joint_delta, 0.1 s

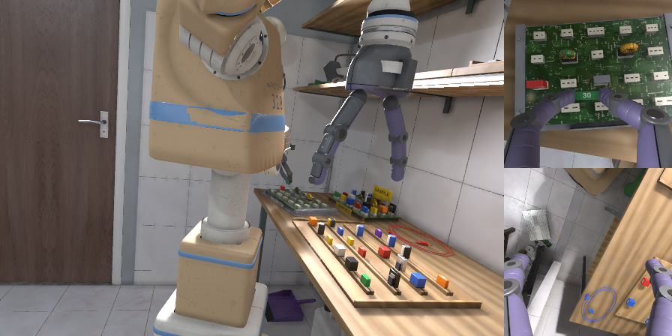R joints 150 59 -121 143 -81 34 128, 241 -342 1139, 0 0 -100, 77 64 0, 126, tips 0 -74 146, 0 74 147. L joints 5 6 79 114 64 -112 -18, 130 619 907, 45 26 -85, 51 -86 0, 22, tips 0 19 145, 0 -20 146. Torso joints 590. Base. Camera 158 -745 1204, -14 97 -19, 98 16 11

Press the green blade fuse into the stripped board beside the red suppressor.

R500499500499500501500500t500500500i500500500 L490559582427509476422485t500472486i500541477 B500500500
